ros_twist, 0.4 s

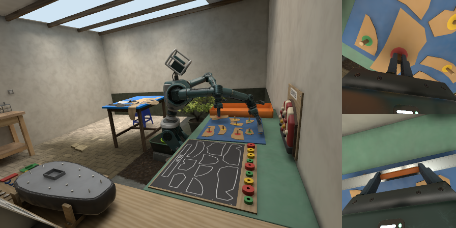R 699 -159 73, 39 -13 -91, -28 -96 2, 100. L 403 70 78, 0 0 -100, 20 -98 0, 11. Base. Camera 212 -1603 559, -16 95 -25, 99 14 -10

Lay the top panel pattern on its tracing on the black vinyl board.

right_twist: {linear: {x: -0.139, y: -0.078, z: 0.044}, angular: {x: -0.01, y: 0.02, z: 0.48}}
right_gripper: {position: 0.087}
left_twist: {linear: {x: 0.113, y: 0.076, z: 0.042}, angular: {x: 0.01, y: 0.02, z: -0.64}}
left_gripper: {position: 0.000}
cmd_vel: {linear: {x: 0.000, y: 0.000}, angular: {z: 0.000}}
